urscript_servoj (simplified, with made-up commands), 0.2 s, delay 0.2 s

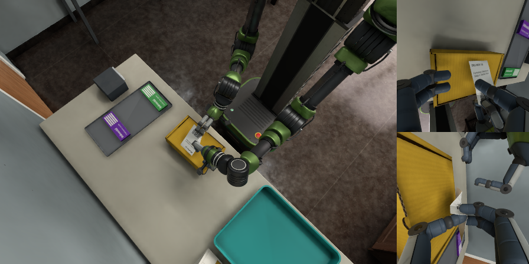R joints -29 8 112 -10 -89 16, 624 6 932, 94 16 -31, 31 6 95, 0, tips 0 -3 126, 12 3 130, -12 6 131. L joints 2 35 78 65 -95 110, 678 81 932, 7 -41 -91, 7 -91 41, 39, tips 0 29 129, 12 -28 131, -12 -28 131. Torso joints 558. Base. Camera 865 247 1943, -23 -23 -94, -74 67 2
right: servoj([-0.5013, 0.1360, 1.9538, -0.1720, -1.5582, 0.2814])
right: rq_move(255)
right: set_thumb([0.000, -0.003, 0.126])
right: set_index([0.012, 0.003, 0.130])
right: set_middle([-0.012, 0.006, 0.131])
left: servoj([0.0266, 0.6049, 1.3566, 1.1260, -1.6645, 1.9222])
left: rq_move(176)
left: set_thumb([0.000, 0.029, 0.129])
left: set_index([0.012, -0.028, 0.131])
left: set_middle([-0.012, -0.028, 0.131])
set_torso([0.558])
set_base([0.000, 0.000, 0.0000])

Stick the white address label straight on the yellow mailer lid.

right: servoj([-0.4795, 0.2184, 1.8875, -0.1031, -1.7847, 0.2616])
right: rq_move(254)
right: set_thumb([0.000, 0.006, 0.122])
right: set_index([0.012, -0.009, 0.121])
right: set_middle([-0.012, -0.014, 0.112])
left: set_index([0.012, -0.028, 0.130])
left: set_middle([-0.012, -0.028, 0.130])
set_base([0.000, 0.000, -0.0001])
